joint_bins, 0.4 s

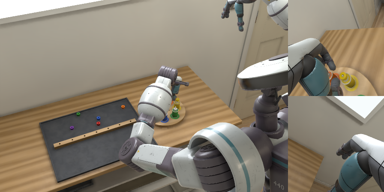R joints 103 63 -46 106 -112 99 -140, 694 -401 531, 0 0 -100, 99 -14 0, 119, tips 21 -14 152, 30 130 154, 6 130 155. L joints 70 12 -52 87 42 -72 8, 765 -146 105, -2 -2 -100, -70 72 0, 11, tips 24 -36 133, 26 -81 135, 8 -54 92. Torso joints 494. Camera -356 694 1272, 66 -38 -64, -49 -87 1

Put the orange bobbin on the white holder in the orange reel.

128 129 128 128 128 128 128 255 128 128 128 128 128 128 128 128 128 135 143 140 108 161 135 81 24 128 128 128 128 128 128 128 128 128 128
